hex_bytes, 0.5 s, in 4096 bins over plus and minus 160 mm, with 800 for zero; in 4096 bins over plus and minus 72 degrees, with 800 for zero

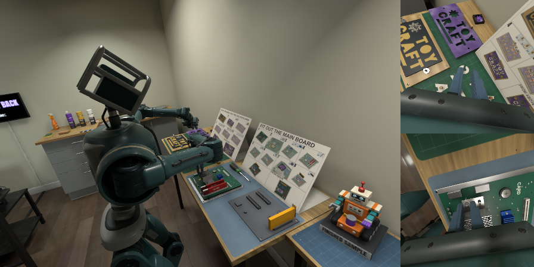R -79 591 925, 0 100 1, 93 0 36, 14. L -103 456 1315, 21 75 63, 95 0 -31, 18. Base. Camera 643, -5 36 93, 99 13 0

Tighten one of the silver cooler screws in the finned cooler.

8017FF8007FD7F41CADFD800800800800800800D69800800800
